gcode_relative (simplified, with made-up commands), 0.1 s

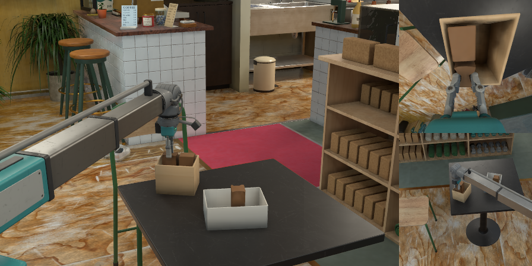R 24 992 115, 1 1 -100, 23 -97 0, 19. Camera 705 -384 712, -36 87 -33, 92 38 -1

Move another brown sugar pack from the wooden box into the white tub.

G91 G1 X-0.5 Y0.0 Z10.0 A0.0 B0.0 C0.0 S18.4
